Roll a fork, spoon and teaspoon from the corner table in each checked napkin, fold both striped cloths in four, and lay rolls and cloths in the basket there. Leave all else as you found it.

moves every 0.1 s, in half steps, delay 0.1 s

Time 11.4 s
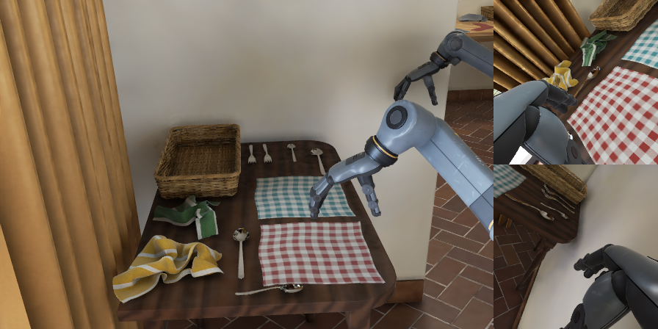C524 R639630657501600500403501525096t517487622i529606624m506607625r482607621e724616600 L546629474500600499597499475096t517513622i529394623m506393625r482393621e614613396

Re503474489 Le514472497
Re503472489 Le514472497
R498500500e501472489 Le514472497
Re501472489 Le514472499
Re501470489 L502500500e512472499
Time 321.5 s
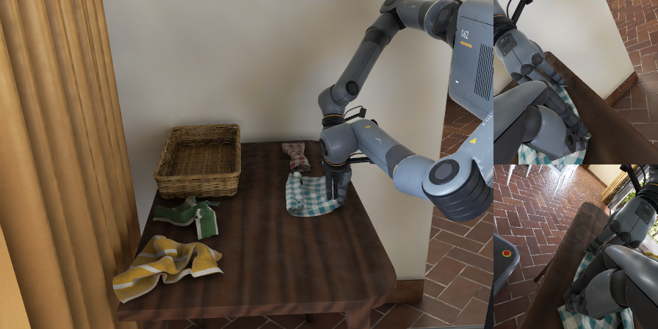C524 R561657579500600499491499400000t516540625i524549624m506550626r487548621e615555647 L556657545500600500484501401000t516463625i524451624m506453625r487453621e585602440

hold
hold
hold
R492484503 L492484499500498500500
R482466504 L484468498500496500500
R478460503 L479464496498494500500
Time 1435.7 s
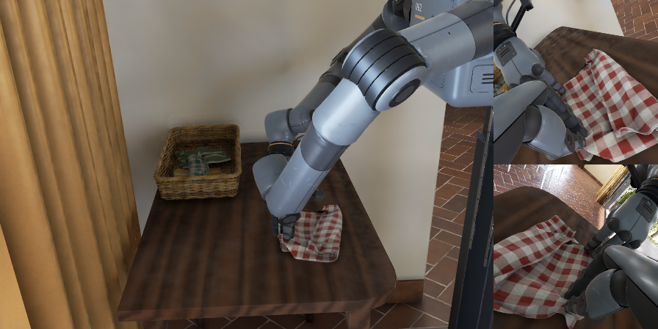C524 R520658528500600499491499400000t516538625i524549624m506550626r487547621e573588620 L517656499500600501485501401000t515460624i523453624m506450625r487453621e546547425

Lt505473488
L500500500
hold
R502498500 L502498500
R506488499 L506492499
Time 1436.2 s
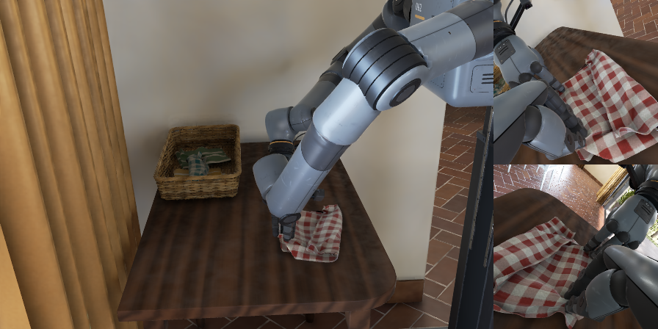C524 R521657528500600499491499400000t516538625i524549624m506550626r487547621e574588621 L518656499500600501485501401000t515460624i523453624m506449625r487453621e546546424

R508480501502502502500 L508484497500500502500
R512476501 L510480497498502502500
R514476500500502502500t505531486 L512482497498502502500
R514478500500502502500 L512484497
R514480500500502502500 L514484496500500502500
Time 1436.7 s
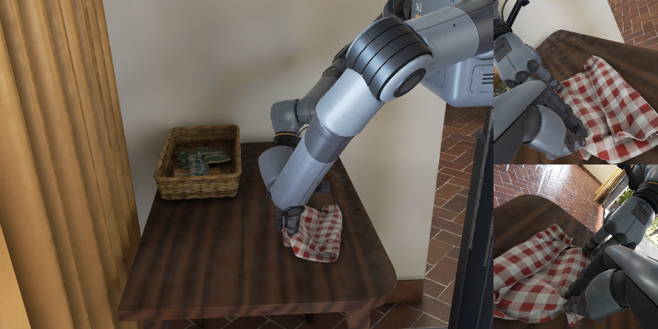C524 R523652528498600499490499401000t516538625i524549624m506550626r487547621e575587623 L520652498499600501483500401000t515460624i523453624m506449625r487453621e547543423

R514480498500502502500 L514484496498500502500
R516482500502502502500 L514486496498500502500
R518484500502504502500 L516486496498500504500
R520486500500504502500 L518488496500500504500
R522486499500502504500 L518488496500500504500i499514493
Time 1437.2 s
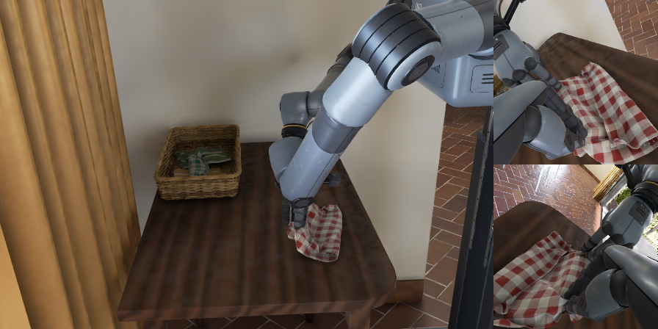C524 R528647528496600500487500401000t516539625i524549624m506550626r487547621e578586625 L524648498496600500483499401000t515459623i523453624m506449626r487453621e548538420

R522486499500502504500 L518488496
R522488499500502504500 L518490498498500504500
R524490497500502504500 L520492498
R526492497500504504500 L520496496500500504500
R526494499500504504500 L520498496500500504500
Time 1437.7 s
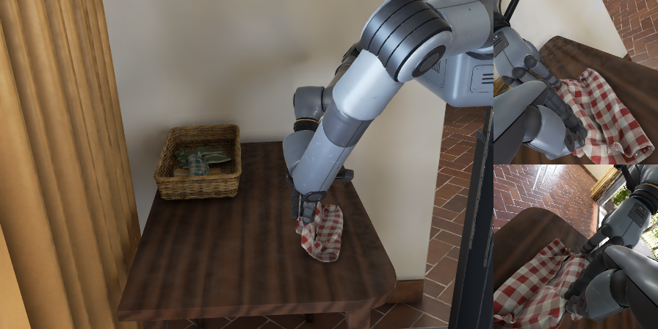C524 R534643527492600500485499401000t516539625i524549625m506550626r487547621e583586627 L529645497492600500483499402000t515459623i523453624m506448626r487453621e551535418

R526498497498502504500 L522498495500500504500
R526500497498500504500 L522500495498500504500
R526500497500500504500 L522502495498498504500
R526500497500502504500 L520500498
R528500497500502504500 L522500495500500504500
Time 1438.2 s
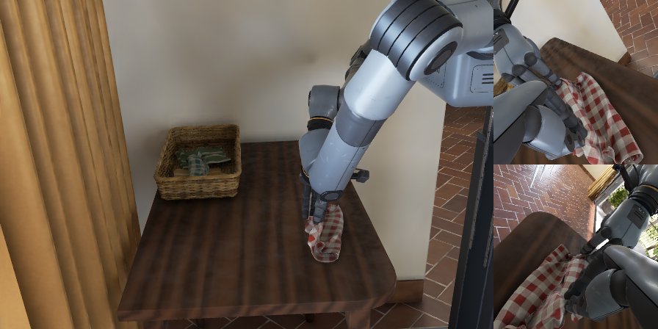C524 R541642526488599500484498401000t516539625i524549625m506550626r487547621e590588628 L535644497488599500483498401000t515459623i523453624m506448626r487453621e553533415

R526500497500502504500 L522500495
R518500498
hold
hold
hold
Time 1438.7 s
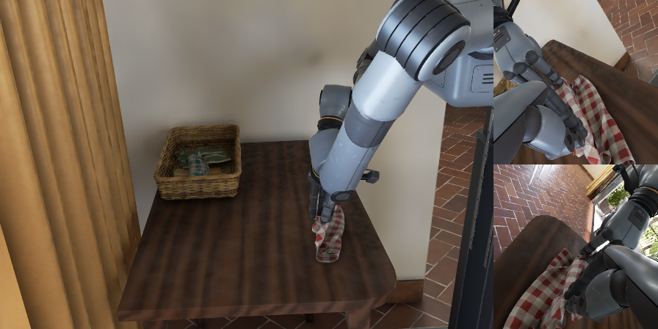C524 R545642526486599500483497402000t516539625i524549625m506550626r487547621e594589628 L538644496487599500483498402000t515459623i523453624m506448626r487453621e554533414

R510504499500500502500 L510504497498500504500
R522508497501502506500 L520506496499500506500
R528510497499502506500 L524508495499500506500
R526510497499502506500 L522510495501500506500
R524512499501502506500 L518512496501498508500
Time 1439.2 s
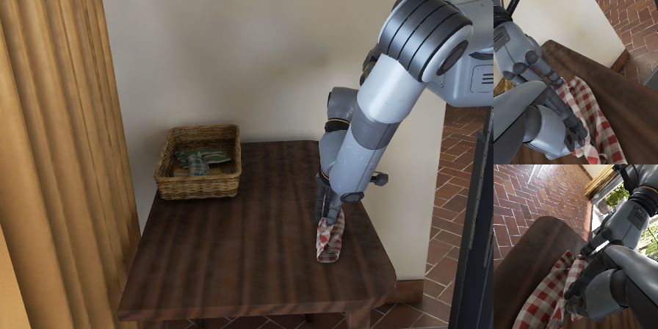C524 R549644525482598499482496402000t516539625i524549625m506550626r487547621e598590628 L542646496483599500483497402000t515459623i523453624m506448626r487453621e555534413

R522514497501500506500 L518512496499498508500
R520514498501500508500m500489494 L518514496499500508500
R520516500499500508500 L518516496499500508500
R520520500499500508500 L518516496499500508500
R518522498501500508500 L516518496501500508500
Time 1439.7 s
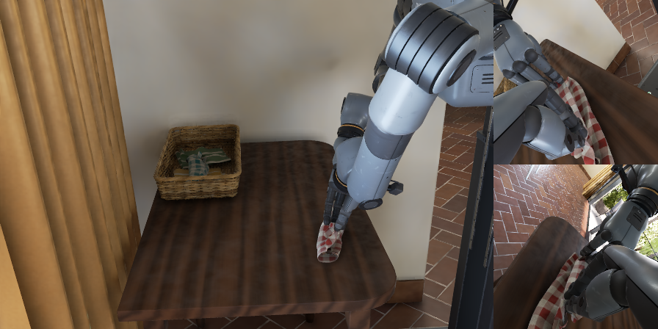C524 R554647524476597499482495402000t516539625i524549625m506550626r487547621e607592627 L547649495476597499483495402000t515459623i523453624m506448626r487453621e557537411

R516522498501500508500 L514520496501500508500
R516522498501500508500 L512520497499500508500
R514524498501500508500 L512520497499500506500
R512524499499500506500 L510520497499498506500
R510526499499500506500 L508522497501498506500
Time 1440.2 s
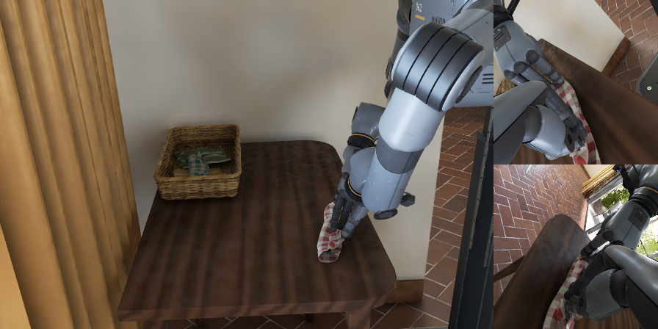C524 R558653524469595500482494402000t516539625i524549625m506550626r487547621e615594625 L550654494469595499484494402000t515459623i523453624m506448626r487453621e559543410

R508524499501500506500 L508522497501500506500
R506514499 L504514498
hold
hold
hold
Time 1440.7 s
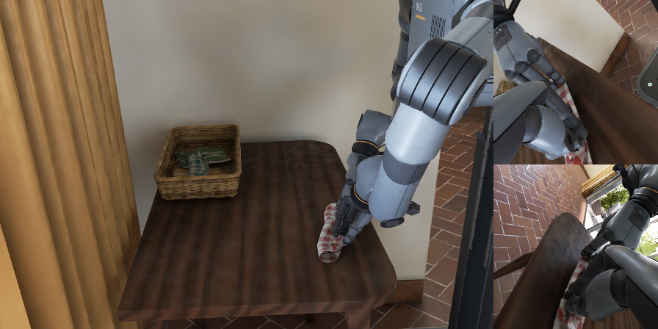C524 R559657523466594499482493402000t516539625i524549625m506550626r487547621e619595623 L551657494466594500484494401000t515459623i523453624m506448626r487453621e561547409

hold
R502506500 L502504498
R502510500500500502500 L502508498498500502500
R504510502 L502510498
R502510502500500502500 L500510500500500502500
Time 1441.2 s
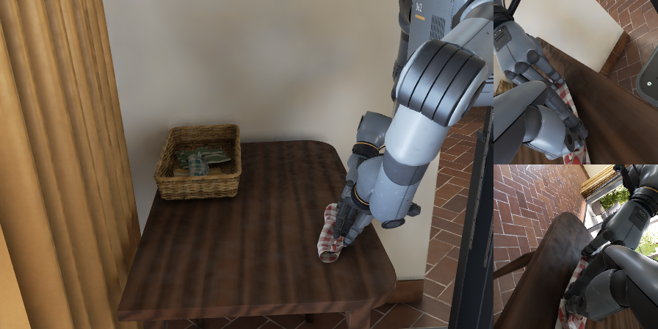C524 R559658523465594499482493402000t516539625i524549625m506550626r487547621e619595623 L551658494465594499484493402000t515459623i523453624m506448626r487453621e561548409

R502512500500500502500 L500508500500500504500
R502512500500500502500 L502508498
R502510500500500502500 L502508498
R502510502500500502500 L502508498500498502500
L500506498
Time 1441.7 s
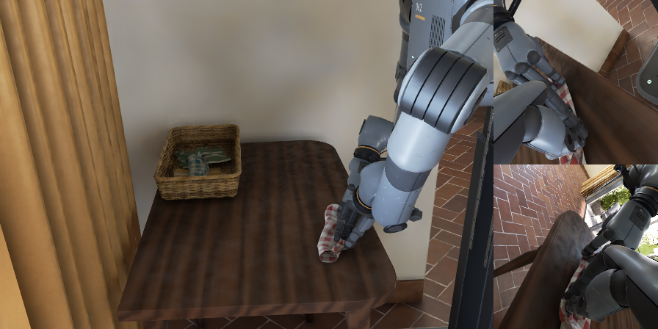C524 R560660523463593499483492402000t516539625i524549625m506550626r487547621e621595622 L552660494463593499484493402000t515459623i523453624m506448626r487453621e561550409

R502502500
hold
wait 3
R502502502t505530487m500490494 L500500498m500510495
Rt503520492i499493497m500497497r499506500 L502500496t504484493i500505497m500503497r499494501
R504502502t502500497i501509500m500509498r498517502 Lt503503499i501489502m500490500r499487501
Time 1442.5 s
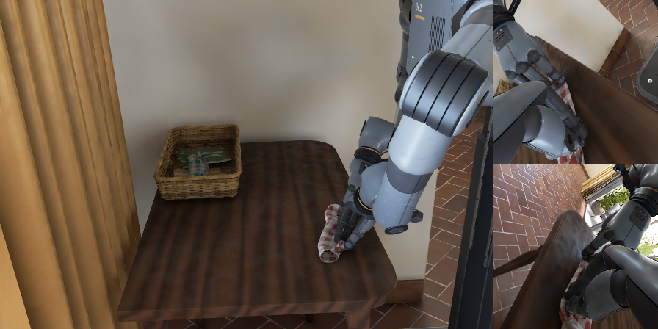C524 R560661523463593499483492402000t516539625i524550625m506550626r487548621e622595622 L552661494463593499484493401000t515459623i523453624m506448626r487452621e562551409

R504500504t501485499i502518501m500521501r498519501 L502500496t502517500i502483501m500485499r498479500
R504500502t502482499i502519499m500517499r498518500 L504500498t502520501i502482501m500487499r499484499
R502500500i501515499m500511499r499509499 L504500500t500515501i501486500m500489500r499490499
R502500500t500494500i501506499r500504499 Li501492500m500495500r500496500
R502500502i500502500m500501500 L502500498t500501500r500498500
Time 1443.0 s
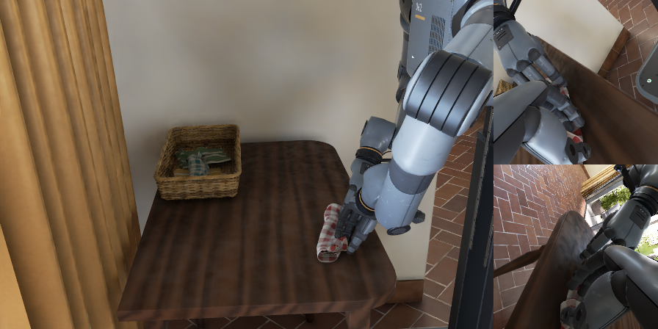C524 R561661524463593499483493402029t517524623i526569624m506569624r485570622e623595622 L552661493463593499485493401027t517476623i525433625m506432625r485431621e563551408

R504500502 L504500498
L504500498
hold
hold
hold
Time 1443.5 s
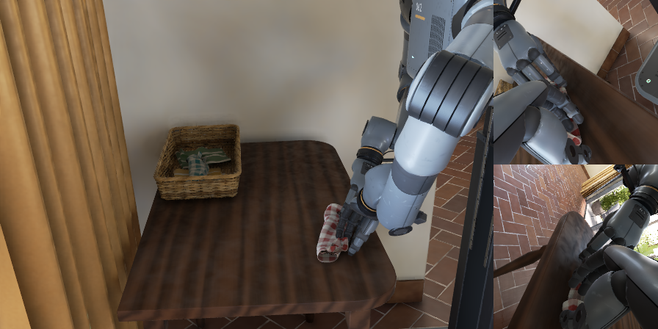C524 R561661524463593499483493402032t517522623i526571624m506570624r485571621e624595622 L553661493463593499485493401031t517477623i526429625m506430625r485429621e563551408

R504500502500500496500 L504500498499500494500
R510500501501500490500 L509500495501500488500
R512500501500500486500 L511500495501500488500
R512500503500500486500 L511500493501500488500
R512500503501500488500 L511500493500500486500
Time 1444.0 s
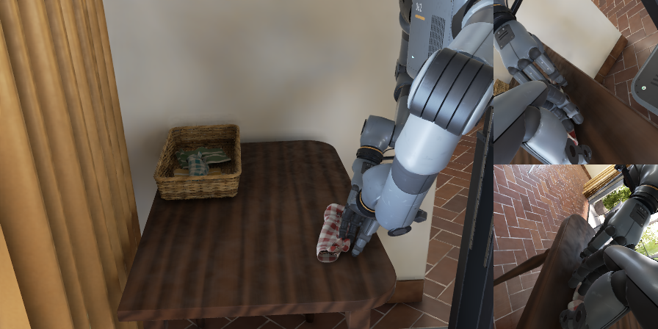C524 R564661524470595499482494402032t517522623i526571624m506570624r485571621e621594623 L555661492470595499484494401031t517477623i526429625m506430625r485429621e564550407

R514500500501500488500 L511500493500500486500
R514500500500500486500 L513498494500500486500
R514498500500500486500 L513498494501500488500
R514498502501500488500 L513498494499500488500
R514498502501500488500 L515498494499500488500
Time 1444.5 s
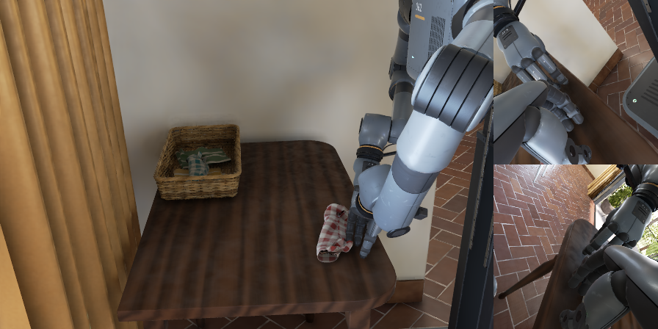C524 R568661525483599500482497402032t517522623i526571624m506570624r485571621e617593626 L560661490484599500483497401031t517477623i526429625m506430625r485429621e564548407

R516498500501500488500 L515496494501500488500
R514498500499500488500 L513498494501500488500
R510498501499500492500 L508498497
L502500500500500498500
R500500500 L500500500
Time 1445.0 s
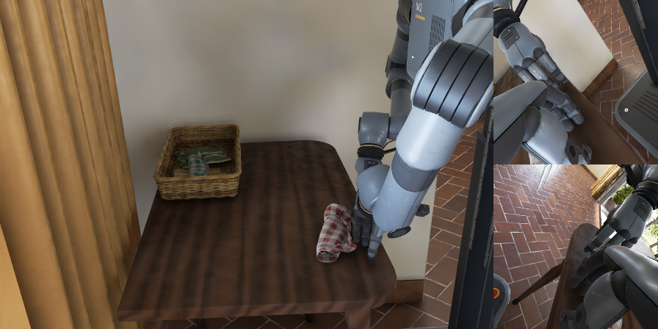C524 R572661525491600500481498402032t517522623i526571624m506570624r485571621e615592627 L563660489491600500483498401031t517477623i526429625m506430625r485429621e564547406

hold
hold
hold
hold
hold
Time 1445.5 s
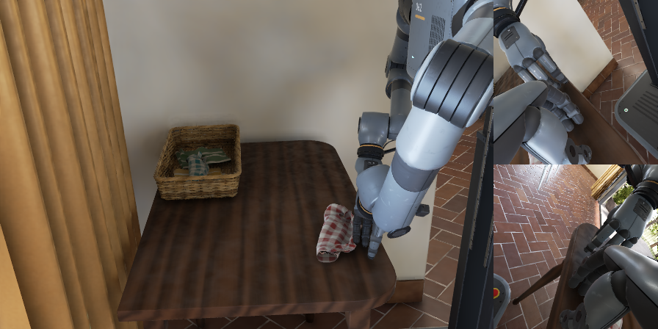C524 R572661525491600500481498402032t517522623i526571624m506570624r485571621e615592627 L563660489491600500483498401031t517477623i526429625m506430625r485429621e564547406

hold
hold
hold
hold
hold
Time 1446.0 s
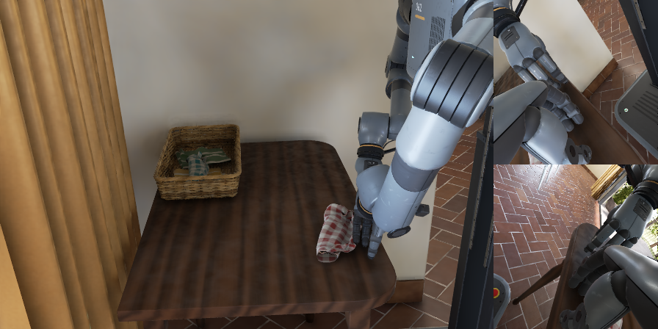C524 R572661525491600500481498402032t517522623i526571624m506570624r485571621e615592627 L563660489491600500483498401031t517477623i526429625m506430625r485429621e564547406

hold
R501482508t500498500i500502500m500503500r500502500 L505484493t500501500i500499500m500498500r500499500
R502466516500502500500t500492500i501508500m500508500r499508500 L509470487t500507500i501493500m500493500r499493500
R503466522500508500500t500487500i501513500m500513500r499512500 L504470483500496498500t500513500i501488500m500488500r499488500
R503476524500514498500t500484500i501516500m500516500r499516500 L500476482500490498500t500516500i501484500m500484500r499484500
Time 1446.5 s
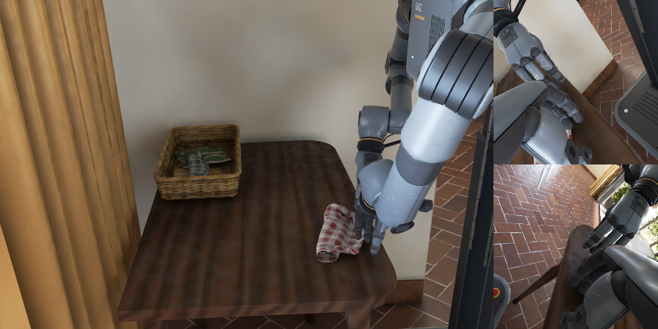C524 R572655528491600500479498402047t517515623i526579625m506578624r485578621e616589630 L563656486492600500484498401044t517483623i526423625m506423625r485423621e567543404

R501482526500520496500t500484500i501515500m500516500r499515500 L498480482502482498500t500517500i502484500m500483500r499484500
R497482529500522498500r499510500 L496484480502476498500t500512500r499489500
R495484531500524498500m500505500 L496486480502476496500
R494486533498524496500 L492486481502474496500
R492488535498524496500 L492486479500474498500r500499500
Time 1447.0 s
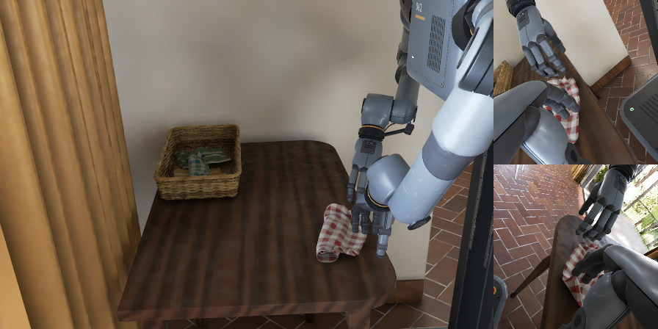C524 R571651536495600500459498409078t517500623i528594625m506594625r483593621e626583633 L562651481495600499505500400077t517500623i528407625m506406625r483407621e577539398

R488488540500524498500 L489488477500474498500
R486488540500524498500 L489488477502474496500
R487492542500526496500 L487490475502476496500
R483494544500526496500 L485492476502476498500
R481494546500524498500 L483494476502474498500
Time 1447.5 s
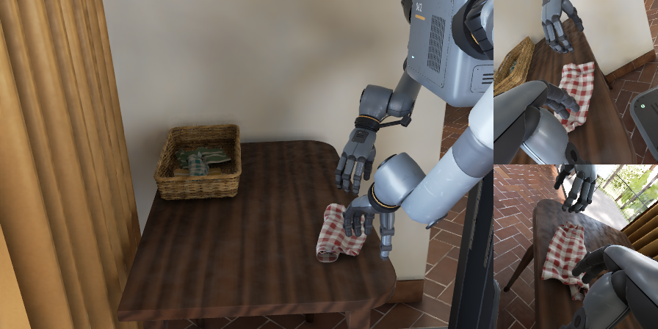C524 R568648546498600500440499420078t517499623i528594625m506594625r483593621e633577634 L559648475498600499526500404078t517501623i528407625m506406625r483406621e586537395

R480496551500524498500 L481496474502474498500
R479498549500522498500 L481498474500476498500
R487498530500514498500 L488500483500486498500
R495500511
L498500500
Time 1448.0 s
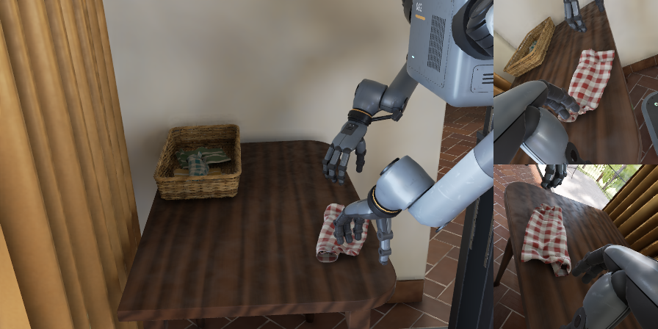C524 R564647557500600500427500432078t517499623i528594625m506594625r483593621e638571635 L555647469500600500544500410078t517501623i528407625m506406625r483406621e595537393

hold
R500500498500502500500t500502500i500499500m500499500r500499500 L500498504500498500500t500498500i500501500m500502500r500501500
R492500487500510500500 L496498519500492500500t500495501m500501500
R483500474500520500500i500499500 L488496536502486500500t500499500m500501500
R480498468500524500500m500499500 L485496542502484500500r500501500
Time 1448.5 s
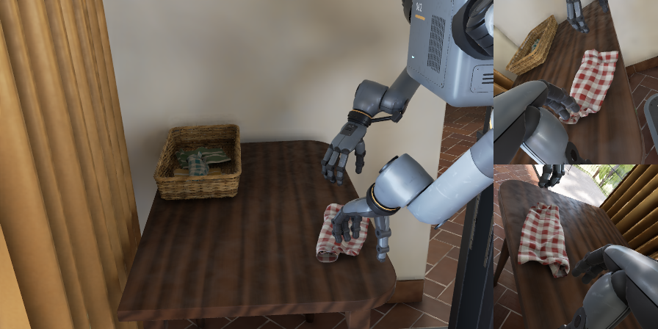C524 R563647555500600500423500436076t517501623i528593625m506593625r483593621e639573633 L555647472500600500548500412074t517498624i528408625m506407625r483407621e594537393

R480498468500526500500 L487496542502484500500e467518508
R480500470500524500500 L487496542502482500500e469522510
R482500470500524502500 L487498542502482500500e473526509
R484500470500524500500 L487498542504484500500e473528511
R484500470500526500500 L486498538504484502500e471526513
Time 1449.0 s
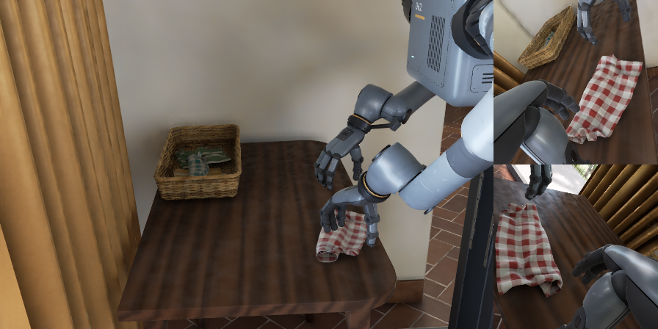C524 R557647546500600500410500456075t517501623i528593625m506593625r483593621e645588617 L551646483501600503561501421075t516499624i528408625m506407625r483407621e585543395

R484500470500526500500 L486500538502482502500e473530513
R484500470500524500500 L486500538502482500500
R486504469500524500500 L486502538504484500500
R487508471500524500500 L486506536504484500500
R487514471500524500500 L486514534504484500500
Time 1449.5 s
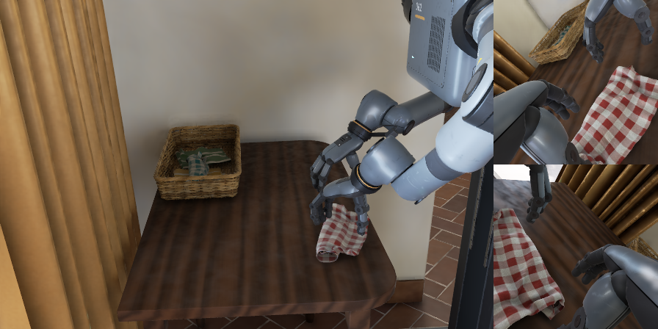C524 R553648538500600500402500479075t517501623i528593625m506593625r483593621e647598600 L547647494500600506574504432075t516499623i528408625m506407625r483407621e578551399

R487518471500524502500 L486520534504484500500
R488522469500526502500 L488524534504484500500
R491520471500524500500e484516462 L488524532504484500500
R494512483500514500500e483512488 L492516519504490500500
hold
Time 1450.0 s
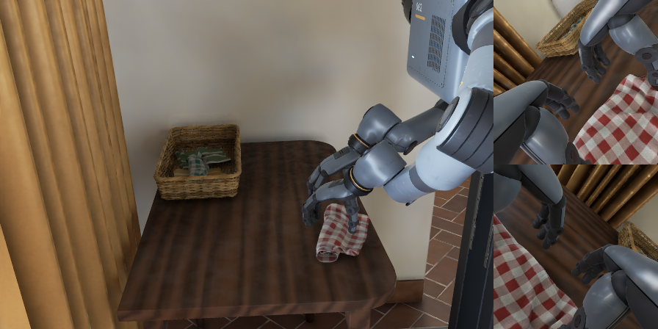C524 R550653530500600500400500502075t517501623i528593625m506593625r483593621e645603584 L543653503500599510583505445075t516499623i528408625m506407625r483407621e573564405

L500500502
hold
hold
hold
R500518500 L498516500
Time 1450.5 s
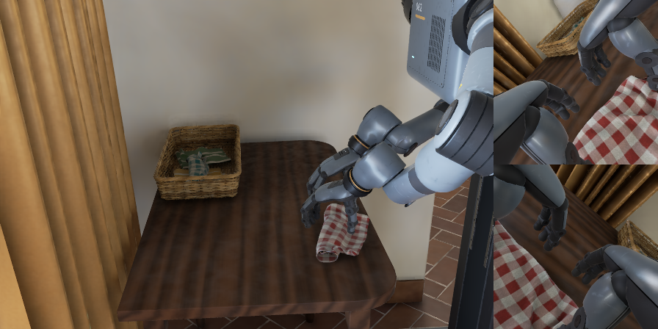C524 R550653530500600500400500502075t517501623i528593625m506593625r483593621e645603585 L543653503500599511583506445075t516499623i528408625m506407625r483407621e573564405

R500534502 L496532500e495516511
R498534502 L496534500
R498526500 L496528500
R500520500 L498522500
R502516500 L500516500
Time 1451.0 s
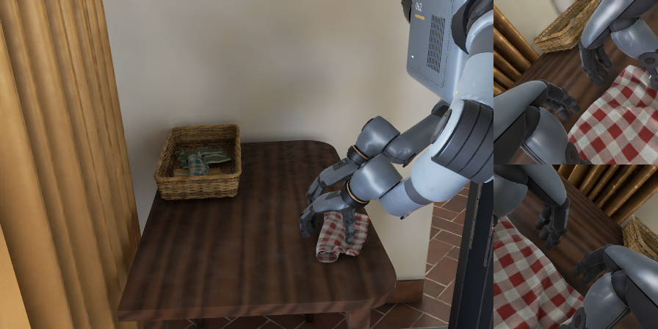C524 R550661530500600500400500502075t517501623i528593625m506593625r483593621e644603585 L542660503500599511583506445075t516499623i528408625m506407625r483407621e573569408

R502512500 L500510500
R500506500 L500506500
R498502500 L500504500
hold
hold
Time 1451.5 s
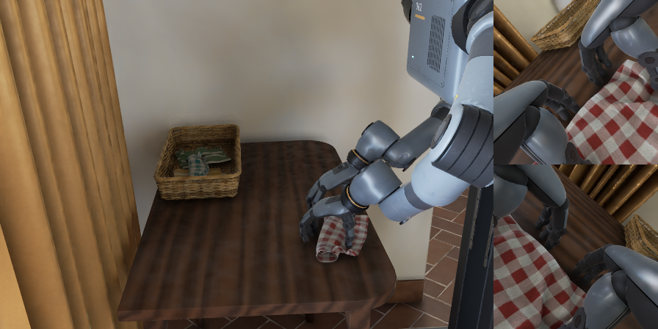C524 R550663530500600500400500502075t517501623i528593625m506593625r483593621e644603585 L542662503500599511583506445075t516499623i528408625m506407625r483407621e573570408

hold
R502502500t500507500i499494500m500494500r500496500 L502502500t500494500i500504500m500505500r500505500
Rt500513500i499488500m500489500r501490500 L502504500t500488500i499510500m500511500r501511500
R502502500t500513500i499488500m500488500r501489500 Lt500487500i499510500m500512500r501511500
Rt500506500i499493500 Lt501488500i499510500m500512500r501512500
Rt500504500i500498500m500499500r501493500 Lt501489500i499511500m500507500r500505500
Rt500508500i500496500m500499500r501494500 Lt500491500i500505500m500505500r500505500
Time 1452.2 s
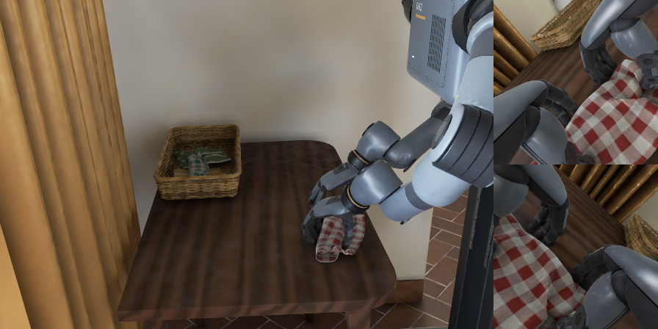C524 R550663530500600500400500502050t517514623i527580625m506580625r484582621e644603585 L543662503501599511583505445053t516489623i527419625m506420625r484420621e573570408

Lt500497500i500505500m500504500r500504500
Rt500507500i500496500m500497500r500496499 Lt500497500
Rt500506499i500496499m500496499r500496499 Lt499500500i500502500m500501500
Rt500506499i500495499m500496499r500496500 Lt500496500i500505499m500501500r501506500
Rm500497500r500497500 Lt500491499i499507499m500502499
